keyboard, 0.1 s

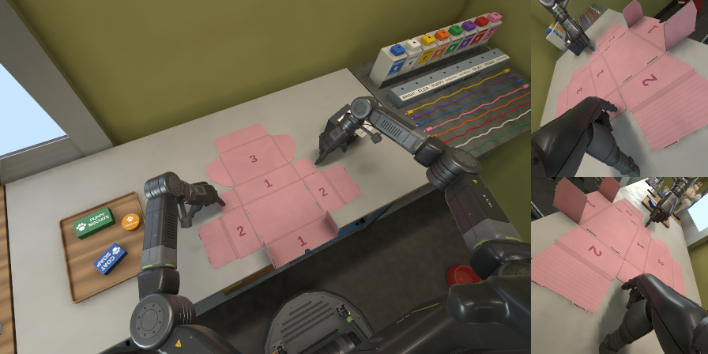R 274 840 570, 13 99 6, -90 14 -42, 71, tips 15 -12 123, 15 105 124, 6 43 74, -10 40 66, -22 39 60. L -158 839 347, -12 99 -6, -87 -13 -48, 72, tips 15 12 123, 16 -106 123, 6 -44 75, -10 -40 66, -21 -39 60. Base. Camera 859, 3 87 49, 100 -4 0

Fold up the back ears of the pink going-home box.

R> a2 r1 s1 x1 L> x1 index 0 1 0
